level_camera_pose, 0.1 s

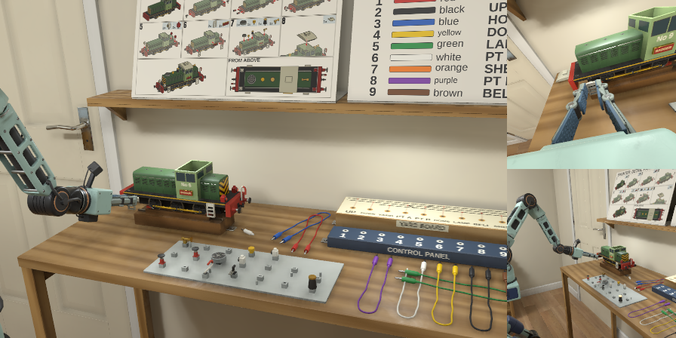R -367 482 1282, 34 35 87, 93 2 -37, 21. Base. Camera 1376, -2 31 95, 100 5 0
R408620570534535587593502463021 B500500500

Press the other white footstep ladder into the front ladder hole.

R408620571535535587593502463000
